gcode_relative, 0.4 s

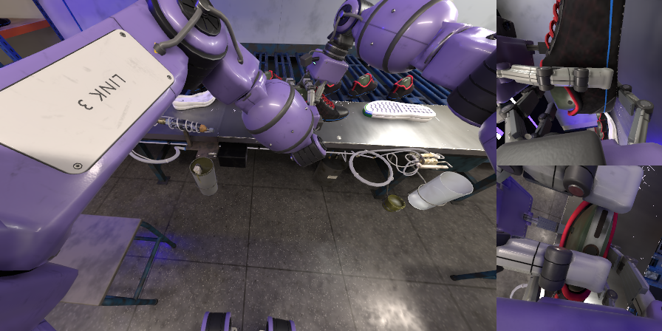R 768 -150 99, -3 25 -97, 99 12 0, 69. L 770 -110 124, 100 5 1, 1 0 -100, 114. Camera 213 6 423, 64 5 -77, 8 -100 0

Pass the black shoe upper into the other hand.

T1 G91 G1 X-0.2 Y0.5 Z0.0 A0.1 B0.1 C0.1 S59.1
T2 G91 G1 X-27.4 Y-1.0 Z0.1
